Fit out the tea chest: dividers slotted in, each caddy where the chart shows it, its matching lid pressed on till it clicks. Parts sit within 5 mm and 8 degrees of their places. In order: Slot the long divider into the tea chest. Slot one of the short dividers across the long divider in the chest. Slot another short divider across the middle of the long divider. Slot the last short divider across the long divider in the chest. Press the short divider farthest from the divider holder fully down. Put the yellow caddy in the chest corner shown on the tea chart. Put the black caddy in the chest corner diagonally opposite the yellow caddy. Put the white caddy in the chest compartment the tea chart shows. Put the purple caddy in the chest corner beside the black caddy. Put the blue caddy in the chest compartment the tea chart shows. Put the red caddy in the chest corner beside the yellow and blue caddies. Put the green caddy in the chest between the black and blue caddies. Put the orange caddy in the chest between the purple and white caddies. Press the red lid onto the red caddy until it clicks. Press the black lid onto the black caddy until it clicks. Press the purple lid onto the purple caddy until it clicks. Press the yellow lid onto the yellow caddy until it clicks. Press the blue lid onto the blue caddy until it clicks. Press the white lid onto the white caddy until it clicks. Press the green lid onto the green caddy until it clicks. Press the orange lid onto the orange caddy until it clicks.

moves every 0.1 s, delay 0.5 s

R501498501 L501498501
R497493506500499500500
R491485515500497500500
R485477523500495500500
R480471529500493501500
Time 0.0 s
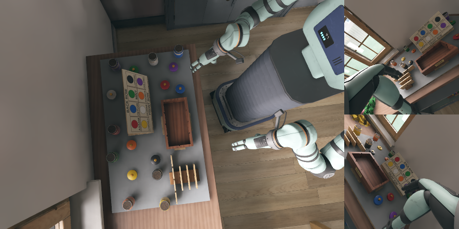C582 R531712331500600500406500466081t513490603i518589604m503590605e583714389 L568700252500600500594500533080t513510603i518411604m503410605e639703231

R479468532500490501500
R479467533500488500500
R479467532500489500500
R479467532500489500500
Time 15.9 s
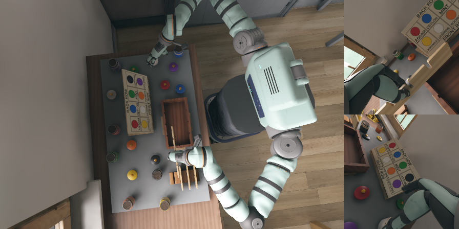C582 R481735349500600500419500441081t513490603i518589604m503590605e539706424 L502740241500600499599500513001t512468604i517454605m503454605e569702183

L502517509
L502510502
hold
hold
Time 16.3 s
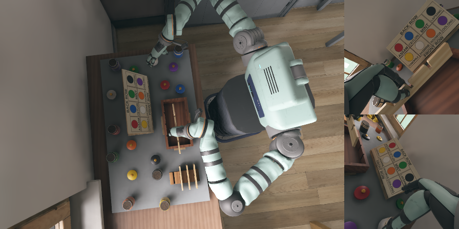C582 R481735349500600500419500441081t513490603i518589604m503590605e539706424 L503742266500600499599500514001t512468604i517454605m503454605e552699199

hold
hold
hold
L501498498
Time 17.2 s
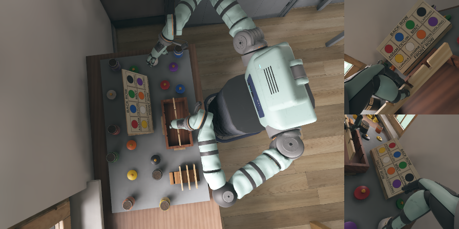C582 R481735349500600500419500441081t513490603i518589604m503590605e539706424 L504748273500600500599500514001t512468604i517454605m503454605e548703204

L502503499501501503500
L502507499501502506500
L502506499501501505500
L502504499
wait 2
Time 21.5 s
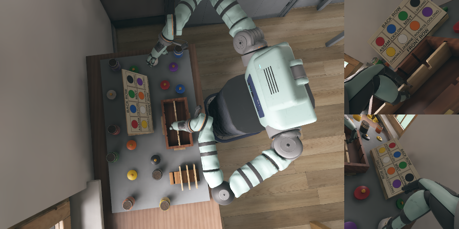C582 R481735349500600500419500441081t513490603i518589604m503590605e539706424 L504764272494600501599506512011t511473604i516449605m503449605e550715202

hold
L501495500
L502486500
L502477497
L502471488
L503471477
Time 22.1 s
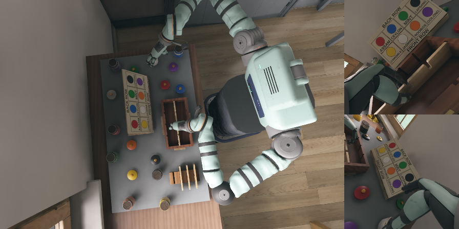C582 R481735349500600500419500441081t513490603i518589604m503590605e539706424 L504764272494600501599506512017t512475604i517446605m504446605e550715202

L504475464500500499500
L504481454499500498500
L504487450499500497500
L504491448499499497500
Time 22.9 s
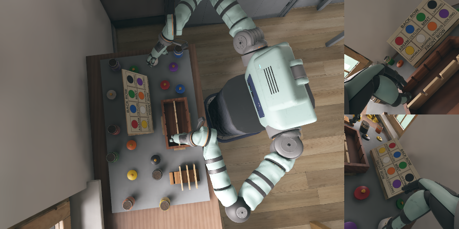C582 R481735349500600500419500441081t513490603i518589604m503590605e539706424 L505747254496600501599504512017t512475604i517446605m504446605e560704190

L505508451
L504512457500499500500
L503516471
L502517485
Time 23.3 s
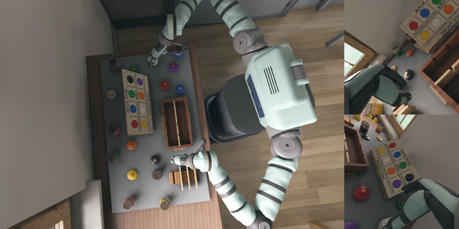C582 R481735349500600500419500441081t513490603i518589604m503590605e539706424 L507746231499600500599501513017t512475604i517446605m504446605e578702178

L501511495
hold
hold
hold
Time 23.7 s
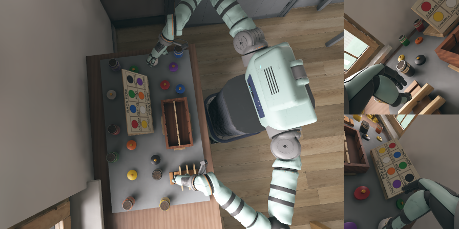C582 R482735348500600500419500441081t513490603i518589604m503590605e539706424 L509750211500600500599500514017t512475604i517446605m504446605e594701173

hold
hold
L501498501
L501498502
hold
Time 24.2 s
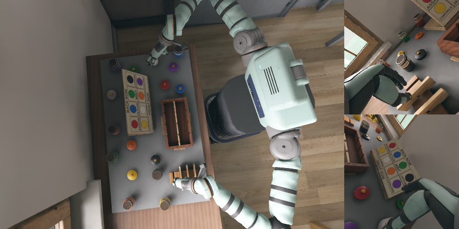C582 R481735349500600500419500441081t513490603i518589604m503590605e539706424 L509755208500600500599500514017t512475604i517446605m504446605e596703172

hold
L501499500
L501500500
L501505500
L500511499500501500500
L501515499
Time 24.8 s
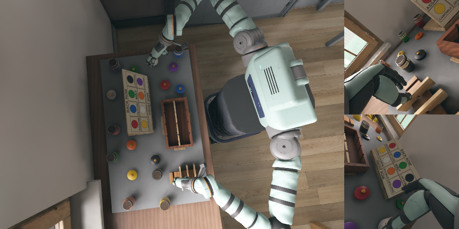C582 R481735349500600500419500441081t513490603i518589604m503590605e539706424 L509754209500600500599500514017t512475604i517446605m504446605e595703172

L501515500
L501510500
L501506500
L501502501
hold
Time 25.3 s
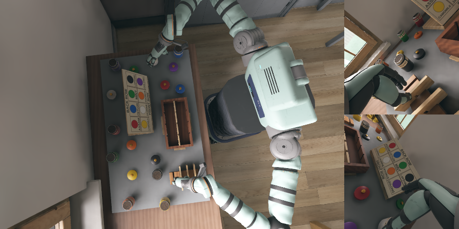C582 R481735349500600500419500441081t513490603i518589604m503590605e539706424 L509757209500600500599500513017t512475604i517446605m504446605e595704172

hold
hold
Lt500496500i500505500m500504500
hold
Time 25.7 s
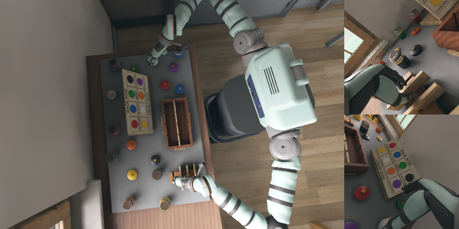C582 R481735349500600500419500441081t513490603i518589604m503590605e539706424 L509763209500600500599500513017t512475604i517446605m504446605e595707172

Lt500496500i500506500m500505500
Lt500496500i500506500m500505500
L501499500t500496500i500506500m500505500
Lt500496500i500506500m500505500
Lt500501500i500503499m500505500
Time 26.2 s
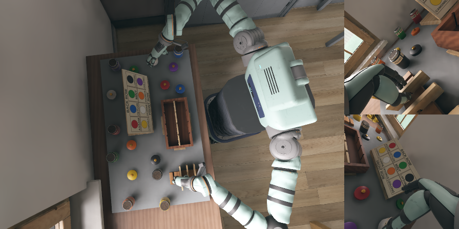C582 R481735349500600500419500441081t513490603i518589604m503590605e539706424 L509763209500600500599500513014t512474604i517448606m504447605e595707172

Lt500499500i500503499m499500500
Lt501494498i500505498m500500499
Lt501487496i500505498m500501498
Lt502484495i500505498m500502499
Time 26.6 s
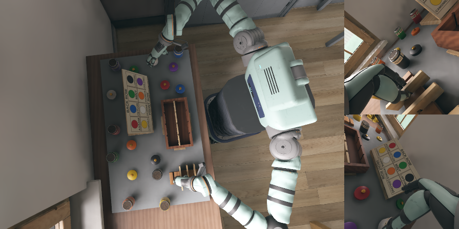C582 R481735349500600500419500441081t513490603i518589604m503590605e539706424 L509763209500600500599500513004t512470605i517454606m504453605e595707172

Lt502485495m500502499
L501492501t501487496
L501479502500502500500
L500468510500507500500
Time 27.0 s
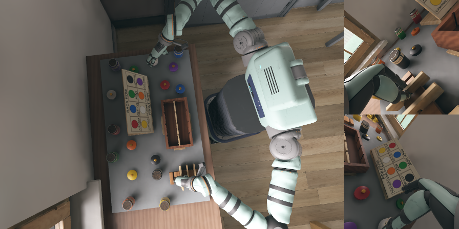C582 R481735349500600500419500441081t513490603i518589604m503590605e539706424 L509763209500600500599500513003t512472605i517457606m503454605e595707172

L499464525500514500500
L498466539500521500500e483491505
L497472550500528500500
L497478555500533500500
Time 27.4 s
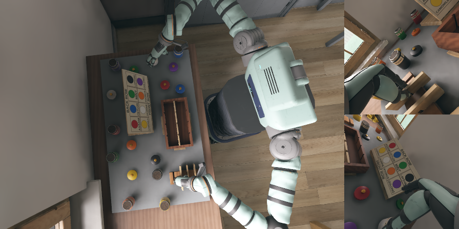C582 R481735348500600500419500441081t513490603i518589604m503590605e539706424 L509761209500600500599500512001t512471605i518457606m503455604e595707172

L497483556500536500500
L497488555501537500500t503488496m500503499
L497491555501537500500
L496493556501537500500
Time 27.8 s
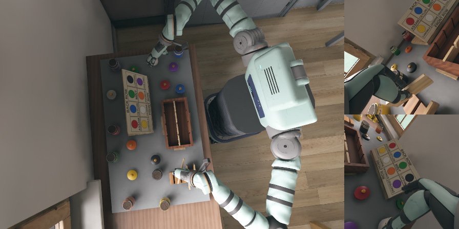C582 R482735349500600500419500441081t513490603i518589604m503590605e539706424 L508747222500600500599500487002t511470605i518458605m503454605e591702173

L496496558501536500500
L497499559500534500500
L497502559500530500500
L498505554501524500500
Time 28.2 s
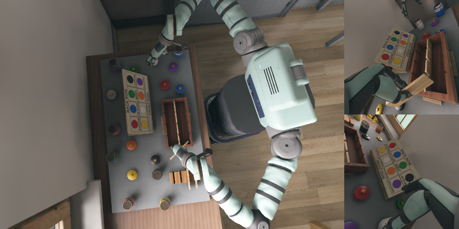C582 R481735349500600500419500441081t513490603i518589604m503590605e539706424 L506740246500600499578500437002t511470605i518458605m503454605e577704179

L499509545501516501500
L499514531501509501500
L500517515
L501514504t504487496m501504498
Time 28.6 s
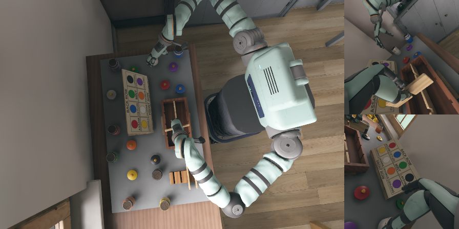C582 R481735349500600500419500441081t513490603i518589604m503590605e539706424 L503740272501600499534499406002t512470605i518458605m503454605e557709193

hold
hold
hold
hold
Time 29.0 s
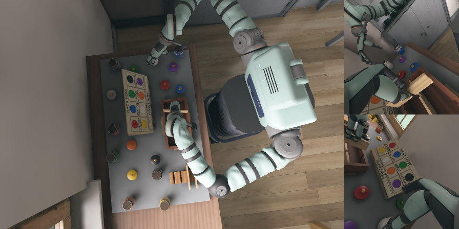C582 R481735349500600500419500441081t513490603i518589604m503590605e539706424 L502745290501600500513500401002t512470605i518458605m503454605e545714209

hold
hold
L502499498
hold
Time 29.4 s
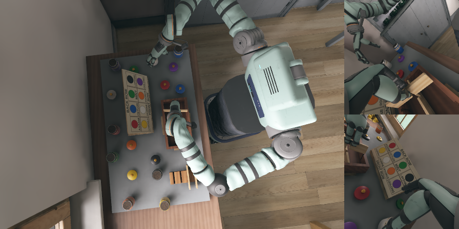C582 R481735349500600500419500441081t513490603i518589604m503590605e539706424 L502748291500600500513500401001t512470605i518458605m504455605e545716209

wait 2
L501499500500497500500
L500500501500493501500
L500500501500492501500
L501500500500492501500
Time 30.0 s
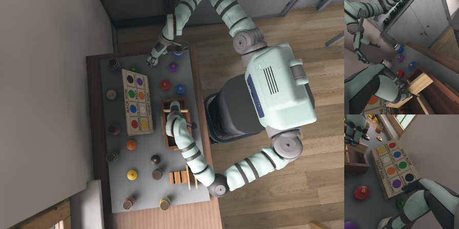C582 R481735349500600500419500441081t513490603i518589604m503590605e539706424 L502748290500600500513500401001t513470605i518458606m504455605e545716209

L501502500500495501500
L501502500
L501501499
hold
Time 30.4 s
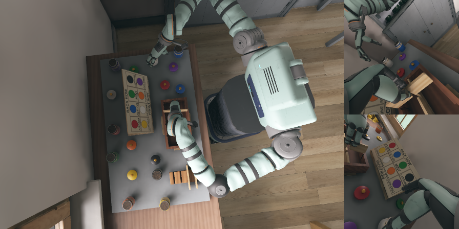C582 R481735349500600500419500441081t513490603i518589604m503590605e539706424 L502749291500600500520500402001t513470605i518457606m504455605e545716209

hold
hold
hold
L502499500501502500500
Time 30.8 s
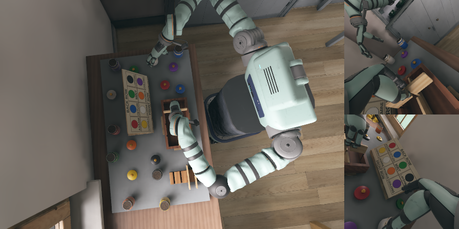C582 R481735349500600500419500441081t513490603i518589604m503590605e539706424 L501750291499600500526500403001t513470605i518457606m504455605e546716208

L502500500
L501501499
L501502499
L501502500
L501502500
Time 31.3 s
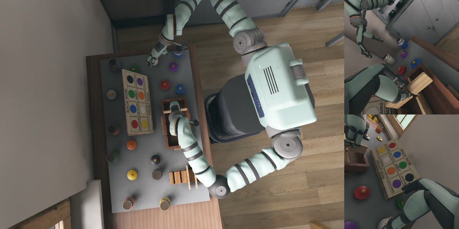C582 R481735349500600500419500441081t513490603i518589604m503590605e539706424 L501750291499600500526500403001t513470605i518457606m504455605e546717208

L502502499
L502501499
L501501500
L501501500
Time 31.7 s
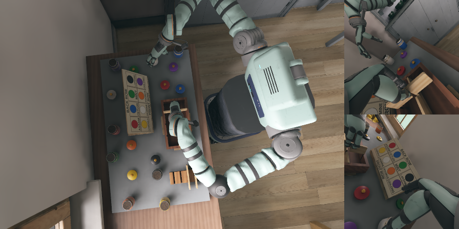C582 R481735349500600500419500441081t513490603i518589604m503590605e539706424 L501751291499600501524501403001t513470605i518457606m504455605e546718208

hold
hold
L501502499501500500500
L501504499502500500500
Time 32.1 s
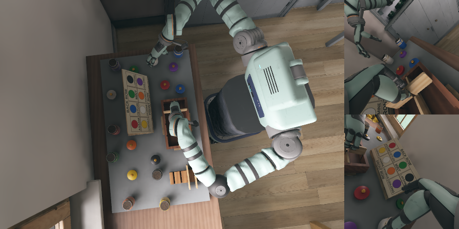C582 R481735349500600500419500441081t513490603i518589604m503590605e539706424 L502752291499600501524501403001t513470605i518457606m504455605e546718208

L501505499502500500500
L501506499502500500500
L501507499502500500500
L501507499t504487496i499504498m500504498
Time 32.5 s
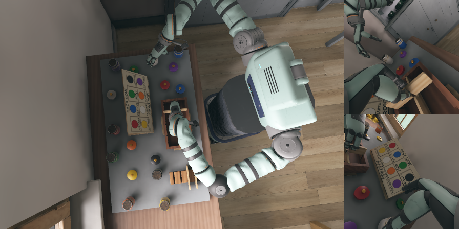C582 R481735349500600500419500441081t513490603i518589604m503590605e539706424 L502753291499600501524501403001t513470605i518457606m504455605e546719208

L502506499
L502507499
L502507499
L501497499
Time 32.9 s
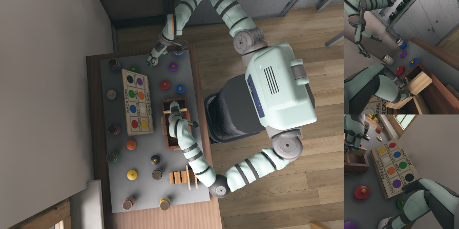C582 R482735349500600500419500441081t513490603i518589604m503590605e539706424 L501754291499600504524504403001t513470605i518457606m504455604e547721207

hold
hold
hold
hold
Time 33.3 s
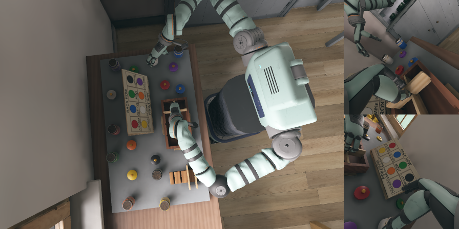C582 R481735349500600500419500441081t513490603i518589604m503590605e539706424 L502756291499600505524505403001t513470605i517457606m504455604e547722207

hold
Lt502493498i500502499m500502499
Lt500501500i500499500m500501500
Lm500499500
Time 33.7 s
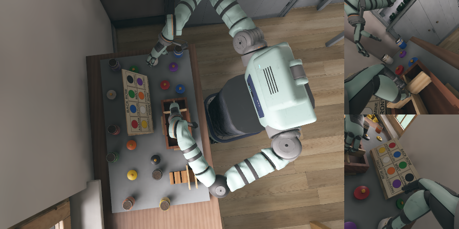C582 R481735349500600500419500441081t513490603i518589604m503590605e539706424 L501756291499600505524505403001t513470605i517457606m504455604e547722207

Lt500501500i500498501m500498500
Lt500501500i500497501m500497500
Lt501502500i500495501m500496500
Lt501504499i500490499m500495500
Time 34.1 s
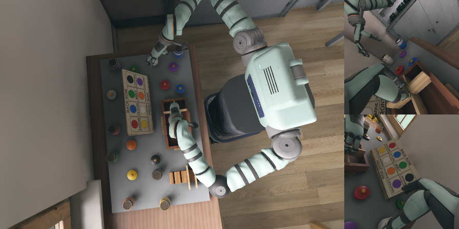C582 R481735349500600500419500441081t513490603i518589604m503590605e539706424 L501756291499600505524505403002t513471605i518457606m504455605e547722207

Lt500502499i500489500
Lt500499500i500492500
Li500498499
L501497500t500498500m499500501
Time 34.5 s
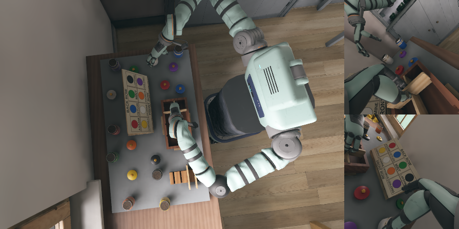C582 R481735349500600500419500441081t513490603i518589604m503590605e539706424 L501756291499600505524505403006t512473605i517455606m504453605e547722207

L501495500
L502492499
L502487499500501500500
L502486499498504500500
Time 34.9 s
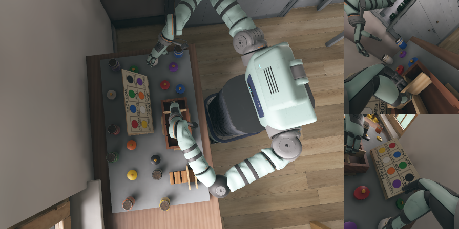C582 R481735349500600500419500441081t513490603i518589604m503590605e539706424 L501755291499600505524505403015t513475605i517446606m504448605e547722207

L502491497496509500500
L502496498496509500500
hold
L501499499500501500500
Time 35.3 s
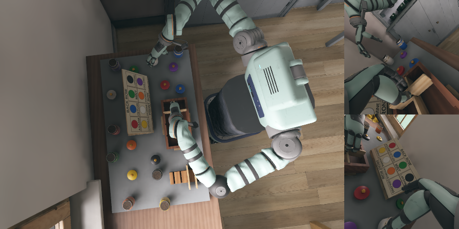C582 R481735349500600500419500441081t513490603i518589604m503590605e539706424 L502753291499600505524505403012t513473604i517448605m503448606e547721207

hold
L502498499
L507498500t500495500i500504500m500506500
L516499501
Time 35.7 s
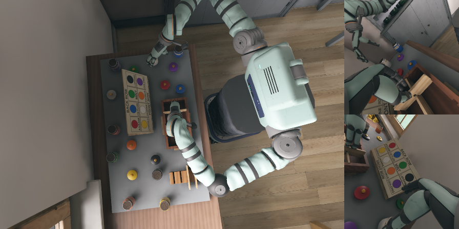C582 R481735349500600500419500441081t513490603i518589604m503590605e539706424 L502750290500600500514500401012t513473604i517448605m503448606e546718209

L517499501i500504500m500506499
L509499500t500495500i500505500m500506499
L503500499t500496500
L501501499t500496500i500505500m500503500
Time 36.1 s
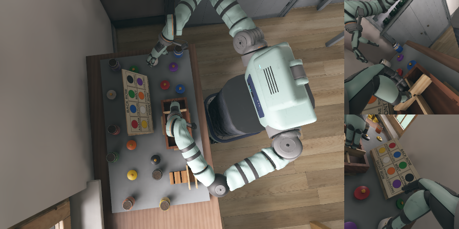C582 R481735349500600500419500441081t513490603i518589604m503590605e539706424 L502750290500600500513500401012t513473604i517448605m503449606e545718209

L501502500t500499500i500502500m500501500
L501503500t500494498i500504498m500502499
L502505499t500490496i500507497m500504498
L503508500t501489496i500507497
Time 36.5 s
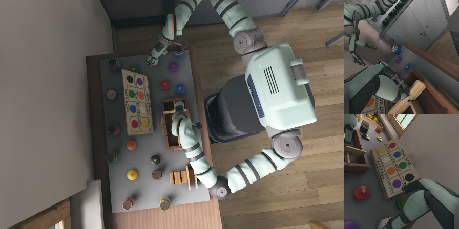C582 R481735349500600500419500441081t513490603i518589604m503590605e539706424 L507751291500600500513500401000t513467605i517453605m503456605e547718207

L502511500
L501511499m501501500
L501512499
L501513499499500499500
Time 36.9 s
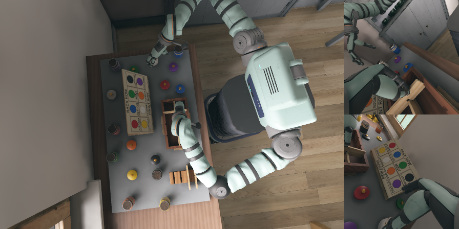C582 R481735349500600500419500441081t513490603i518589604m503590605e539706424 L507752291500600500513500401000t513465604i517456605m503459604e547719207

L501511499
L501509499
L501507499
L502507499500500500500
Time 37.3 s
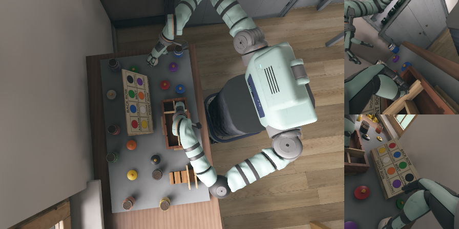C582 R482735349500600500419500441081t513490603i518589604m503590605e539706424 L507756291499600501513501401000t513463604i518457605m504462603e547721207

hold
hold
L501504499t501493497i499505498m500499501
L502501499t500501499i500499499m499493502
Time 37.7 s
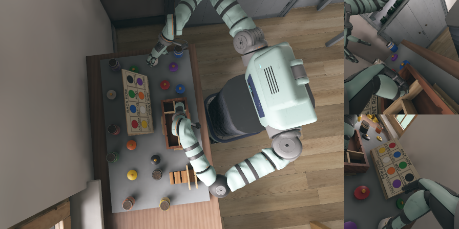C582 R482735349500600500419500441081t513490603i518589604m503590605e539706424 L507758291500600500513500401000t513463604i518457605m504462603e547722207

L502500499t500510500i500492500m499486502
L502498499t500513501i500490500m500488501
L502495499m500487503
L501493499i499495501m500489503
L501486497500498500500m500495501
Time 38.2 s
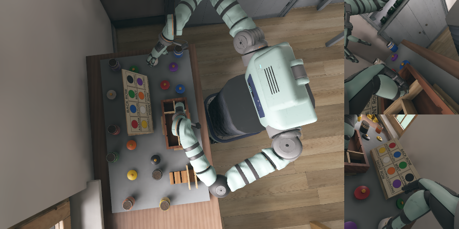C582 R481735349500600500419500441081t513490603i518589604m503590605e539706424 L507758291500600500514500401000t513462604i518456605m504462603e547723207

L502480492500496500500
L504479477500491500500m500501500
L506481462500484500500
L507484451500476500500
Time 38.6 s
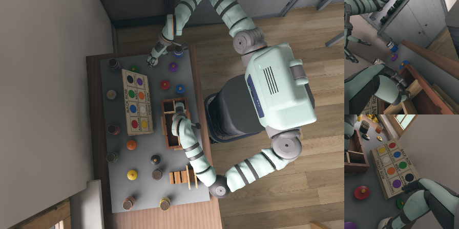C582 R481735349500600500419500441081t513490603i518589604m503590605e539706424 L507758291500600500513500401011t513473604i518448605m504450604e547722207

L508488446500470500500
L508492446500467500500
L507494447500465500500
L506497449500465500500
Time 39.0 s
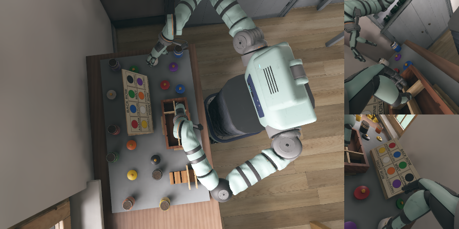C582 R481735349500600500419500441081t513490603i518589604m503590605e539706424 L508751286500600500521500402017t513475604i517446606m504445605e550717202

L507498450500465499500
L507499449500465499500
L507501448500465500500
L507504446499467500500
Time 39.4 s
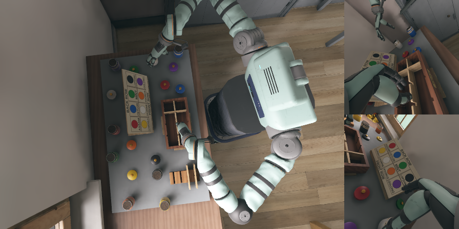C582 R481735349500600500419500441081t513490603i518589604m503590605e539706424 L511746263500600500560500420017t513476604i517446606m504446606e567709185

L507506445499471499500
L507509451500478500500
L506513460500484500500
L504516474499492500500
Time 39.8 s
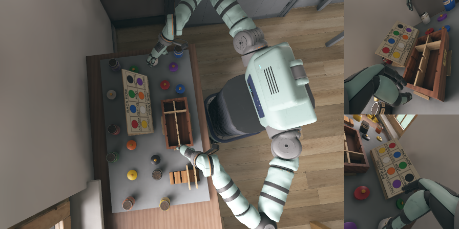C582 R481735349500600500419500441081t513490603i518589604m503590605e539706424 L514745240500600501593500463017t513476604i517446606m504446606e585702175

L502515487499498500500
L501509496
hold
L501499501
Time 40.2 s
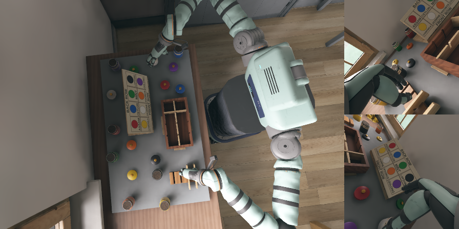C582 R481735349500600500419500441081t513490603i518589604m503590605e539706424 L517748217500600501600500506017t513476604i517446606m504446606e599698172

hold
hold
hold
hold
